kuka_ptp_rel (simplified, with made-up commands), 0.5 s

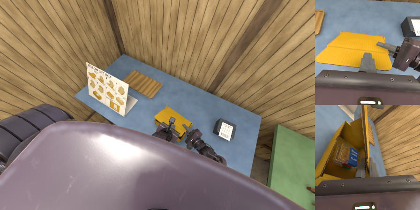R joints -14 24 -27 81 -22 18 -58, 400 -47 140, 61 74 -29, 56 -14 82, 8. L joints -29 10 -46 117 41 -38 -15, 343 19 224, 65 -16 -74, -25 -97 0, 0. Torso joints 944. Base. Camera 112 24 877, 45 18 -88, 38 -93 0

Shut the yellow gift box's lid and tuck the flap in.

R: PTP_REL {A1 -0.06, A2 0.00, A3 0.01, A4 0.07, A5 0.02, A6 -0.02, A7 -0.03}
R: GRIP(0.0)
L: PTP_REL {A1 -1.36, A2 3.54, A3 2.28, A4 -2.80, A5 -7.35, A6 3.20, A7 6.35}
L: GRIP(0.1)
